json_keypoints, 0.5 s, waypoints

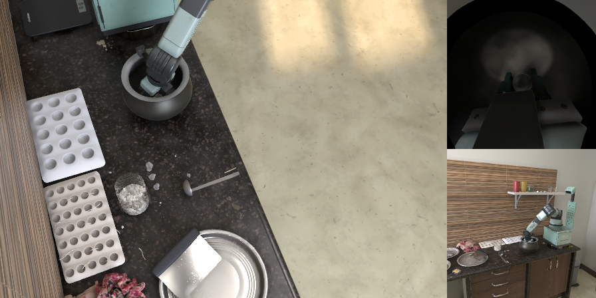R 335 -31 23, -27 -15 -95, 50 -87 0, 39. Camera 1192 -155 1204, -45 19 -87, 34 94 4
{"arm": {"points": [367.0, -13.3, 136.9, 320.4, -6.1, 22.7, 349.7, -56.8, 22.6]}}

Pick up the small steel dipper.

{"arm": {"points": [367.0, -13.4, 137.0, 317.1, -0.5, 22.8, 353.0, -62.5, 22.6]}}
